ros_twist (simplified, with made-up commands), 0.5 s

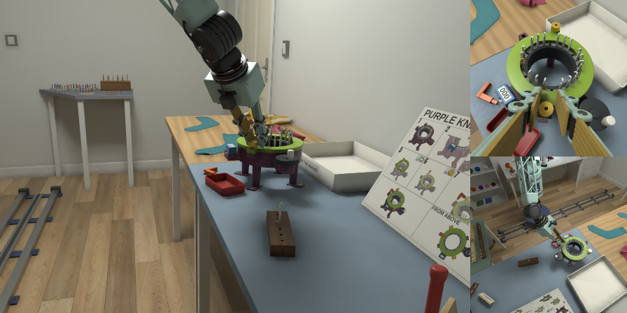R 1044 -150 917, 43 43 -79, 71 -71 0, 29. Camera 707 -1201 1177, 25 93 -28, 97 -25 2

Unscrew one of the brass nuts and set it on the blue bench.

twist: {linear: {x: -0.019, y: -0.013, z: 0.005}, angular: {x: 0.00, y: 0.00, z: 0.00}}
gripper: {position: 0.013}
